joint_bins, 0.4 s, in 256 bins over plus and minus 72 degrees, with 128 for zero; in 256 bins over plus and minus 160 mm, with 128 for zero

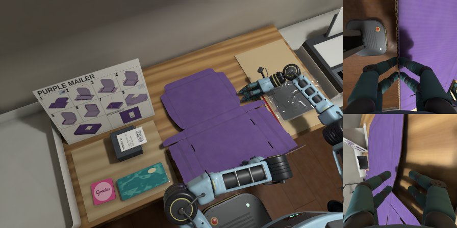R joints 78 34 -73 43 -53 77 -86, 642 -187 41, 12 78 -62, 0 -62 -78, 35, tips 18 -25 131, 19 26 131, -19 26 131, -19 -25 131. L joints 111 21 -84 119 -73 92 98, 322 3 130, 11 -1 -99, 99 -1 11, 0, tips 19 4 129, 19 -9 129, -19 -8 130, -19 5 130. Torso joints 544. Base. Camera 320 331 1030, 35 -14 -93, -39 -92 0

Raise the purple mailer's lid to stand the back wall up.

130 126 120 136 132 119 133 79 128 128 128 128 128 128 128 128 128 128 128 128 128 128 128 128 128 128 128 0 128 128 128 128 128 128 128 128 128 128 128 128 127 128 128 128
